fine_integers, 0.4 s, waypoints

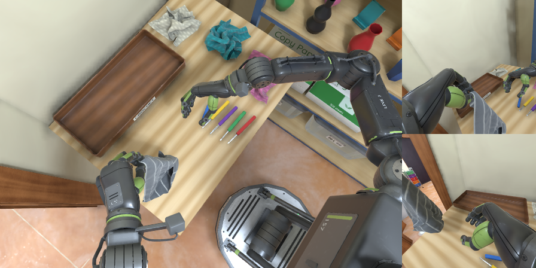R 532 -95 174, -7 72 -70, 99 15 6, 35, tips 14 22 124, 21 72 125, 4 72 125, -13 73 122, -27 74 109. L 532 101 340, 18 -47 -86, -86 35 -37, 0, tips 15 -43 123, 20 -55 125, 5 -49 124, -13 -47 122, -28 -50 109. Base. Camera 375 97 933, 14 -21 -97, -81 -59 1
53189,-9492,17427,-15854,-18947,-7333,3508,1446,2186,12447,2115,7186,12523,370,7202,12514,-1260,7266,12159,-2712,7447,10905,53174,10080,33958,15551,-24932,7838,0,1542,-4277,12341,2042,-5508,12523,459,-4885,12424,-1266,-4728,12158,-2760,-4967,10919,0,0,0

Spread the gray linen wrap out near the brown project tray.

53183,-9501,17428,-15778,-19012,-7277,3515,1460,2160,12449,2112,7193,12521,373,7210,12510,-1257,7262,12155,-2716,7464,10905,53177,10118,33963,15699,-24814,7879,0,1639,-5359,11978,2009,-4837,12291,392,-4709,12329,-1264,-4772,12182,-2756,-5031,10924,8,-79,-3
